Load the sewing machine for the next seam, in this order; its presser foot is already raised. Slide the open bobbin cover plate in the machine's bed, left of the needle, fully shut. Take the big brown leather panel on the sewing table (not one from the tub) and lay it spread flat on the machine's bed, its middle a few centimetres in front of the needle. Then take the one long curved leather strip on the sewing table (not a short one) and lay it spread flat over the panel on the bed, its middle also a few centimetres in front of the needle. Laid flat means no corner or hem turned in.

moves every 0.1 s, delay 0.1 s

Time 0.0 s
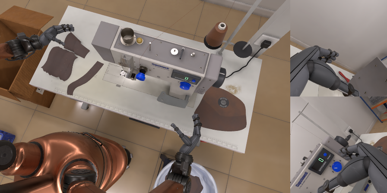C575 R537681271465488593590522537081t513490603i518589604m503590605r489590602e485624207 L415690367598499482482482403081t513510603i518411604m503411605r489410602e339639299

hold
L500501499
L502505497500501503500
L505512493499503506500
L508521489498506510500
L510530484499508514500e502503504
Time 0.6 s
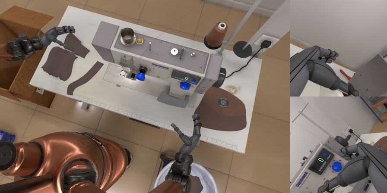C575 R537681271465488593590522537081t513490603i518589604m503590605r489590602e485624207 L416693365598503480481480404081t513510603i518411604m503411605r489410602e339639299

L511537480500509518500e501504504
L508542478501510522500e503503504
L505546476502511525500e505503504
L502548477505512527500e506504505
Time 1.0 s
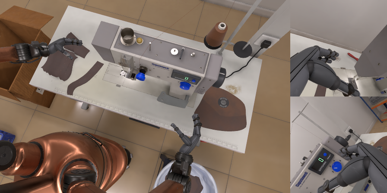C575 R537681271465488593590522537081t513490603i518589604m503590605r489590602e485624207 L420709357590528468475474407081t513510603i518411604m503411605r489410602e340641301

L497548480508512528500e507504505
L493546484512512528500e508504505
L492542490516513527500e509505506
L492535496519513525500e510505506
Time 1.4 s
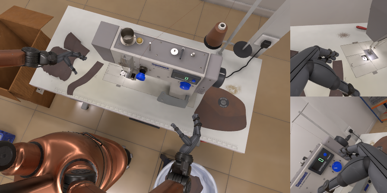C575 R537681271465488593590522537081t513490603i518589604m503590605r489590602e485624207 L418731348565564459469473409081t513510603i518411604m503411605r489410602e343643304

L494527502522513522500e510504506
L498519507524513518500e509504506
L504511510526513515500e509505505
L510503511527513510500e509505504
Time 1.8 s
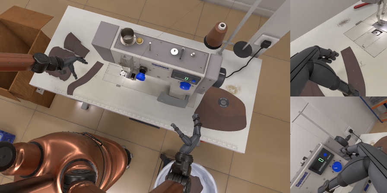C575 R537681271465488593590522537081t513490603i518589604m503590605r489590602e485624207 L414744349533591475458490410081t513510603i518411604m503411605r489410602e347645306

L514497511526512507500e508504504
L517493509524512503500e507504504
L519490506521511501500e507504504
L519489503518510499500e505503503
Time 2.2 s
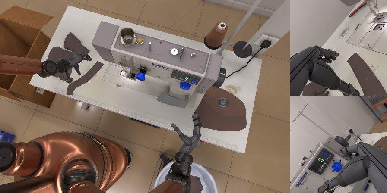C575 R537681271465488593590522537081t513490603i518589604m503590605r489590602e485624207 L420744355520598507441518421081t513510603i518411604m503411605r489410602e350647308

L518488501515508498500e504503503
L514491499511506497500e503503502
L510493499508505498500
L505496499504503499500
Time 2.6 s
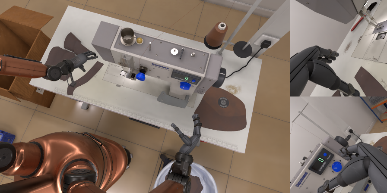C575 R537682271465488593590522537081t513490603i518589604m503590605r489590602e485624207 L427739356525593526433536435081t513510603i518411604m503411605r489410602e352648309

hold
hold
Rt500502501i500498501m500498500r500498500 L506505497503501496500t500498501i500502501m500502500r500502500
Rt500512501i500488501m500488500r500488500 L512510494506503491500t500489501i500512501m500512500r500512500
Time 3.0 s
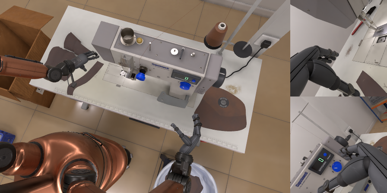C575 R537681271465488593590522537081t513490603i518589604m503590605r489590602e485624207 L429738356526592528432539438081t513510603i518411604m503411605r489410602e352648309

Rt500511501m500488500 L515515492509504488500t500489501m500512500r500512500
Rt500513500i500489500m500488500r500489500 L517516491510504487500t500487500i500511500m500512500r500512500
Rt500511500i500490500m500488500r500488500 L519516490510504486500t500489500i500510500m500512500r500512500
Rt500511500i500489500m500488500r500488500 L518515491510504486500t500488500i500511500m500512500r500512500
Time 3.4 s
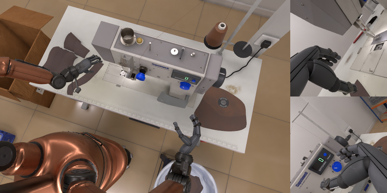C575 R537681272465488593590522537062t513502605i518576605m503577605r490578602e485624207 L436744353542583537436556447063t513498605i518424605m503423605r490423602e351662316

Rt500512500i500493500m500496500r500494500 L514513492508504488500t500487500i500511500m500512500r500512500
Rt500504500m500496500r500497500 L511510494506503491500t500489500i500511500m500512500r500512500
Rt501512498i500493499m500495499 L506505496503501495500t500490500i500511500m500511500r500511500
Rt502525493i500484497m500490498 Lt500492500i500506500m500505500r500505500
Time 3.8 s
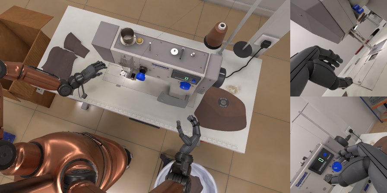C575 R537681272465488593590522537040t513514605i518567606m503568605r490568602e485624207 L443749350557570543445572458034t513484605i518437606m503438605r490438602e351678321

Rt500497500i500501500m500499500r500499500 Lt500497500i500505500m500504500r500503500
Rm500503501 Lm500501500
Ri500509501 Lt500494498i500506499m500504499
L500500500t500498500i500500499m500501500r500501500
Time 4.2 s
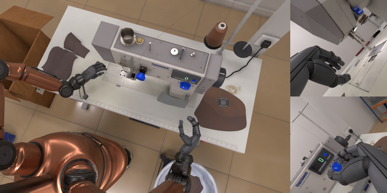C575 R537681271465488593590522537031t513520604i518563605m503563605r490566602e485624207 L443749349558568544446573459020t513478605i518445606m503445605r490444602e351679321

L501501501i500499500
L508503503500500501500
L515505505499500503500
L520506506498500503500
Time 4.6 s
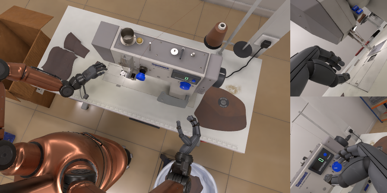C575 R537681271465488593590522537040t513513604i518566605m503565605r490566602e485624207 L445750350558569544445573459017t513476605i518445605m503446605r490445602e353680321

L520507506497500503500
L515508505498500503500
L509509504499500502500
L505510502
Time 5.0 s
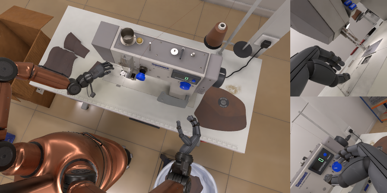C575 R537682272465488593590522537040t513513604i518566605m503565605r490566602e485624207 L452753353555573541442569456018t513476605i518445606m503446605r490445602e360681322

L502509501
L501505500
hold
L500501501t500503501
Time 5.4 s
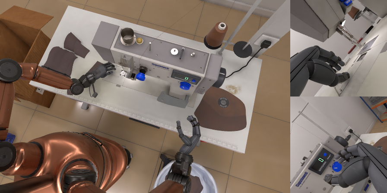C575 R537681271465488593590522537040t513513604i518566605m503565605r490566602e485624207 L454757353554573541441568456015t513473604i518445606m503446605r490445602e362684322

Lt499504501
L501501500
L506503499t499505501
L511505498t499506501
L514504497
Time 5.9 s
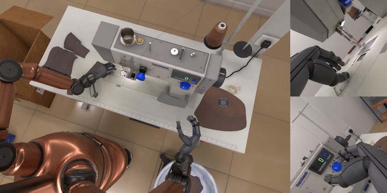C575 R537681271465488593590522537040t513513604i518566605m503565605r490566602e485624207 L455757353555573541442568456014t513473604i518445606m503446605r490445602e363685322

L516503496t499509501
L516503495t499510501
L515503495t499511501
L511503496t499511502
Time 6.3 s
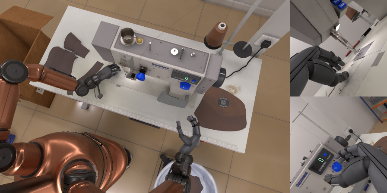C575 R537681271465488593590522537040t513513604i518566605m503565605r490566602e485624207 L461757351555573541442568456014t513472603i518445605m503446605r490445602e368686322

L506502497t499511502
L503498497500500499500t501512503
L502493496
L500488496501500498500t502510502
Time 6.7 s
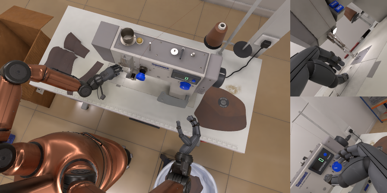C575 R537681271465488593590522537040t513513604i518566605m503565605r490566602e485624207 L464756350555573542442569456017t510475604i518445606m503446605r490445602e370686322

L499486496t502507501
L498490499501500499500t501497500
L500496499t500493499
Lt500492499
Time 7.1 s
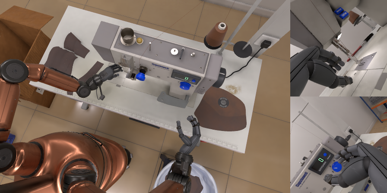C575 R537681271465488593590522537040t513513604i518566605m503565605r490566602e485624207 L464752349556571542443570457026t513484606i518445606m503446605r490445602e369683321

Lt500495499
hold
R499501500499499500500
R498506501497498501500
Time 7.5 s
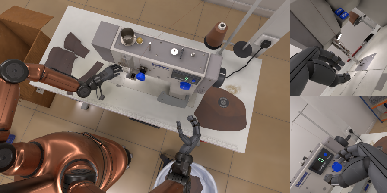C575 R537681271465488593590522537040t513513604i518566605m503565605r490566602e485624207 L464752349556571542443570457018t513477605i518445605m503446605r490445602e370683321

R496513501494497502500
R494520502491496503500
R493525502488494504500
R491532500485493504500
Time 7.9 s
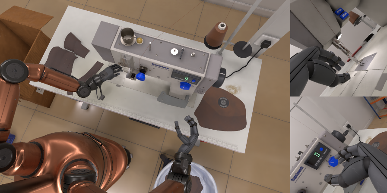C575 R535687272461495592588528539040t513513604i518566605m503565605r490566602e486624207 L464752349556571542443570457018t513476605i518445606m503446605r490445602e370683321

R490538497481492504500
R490542494478491503500
R491546490476491502500
R492549484474491500500e510507499
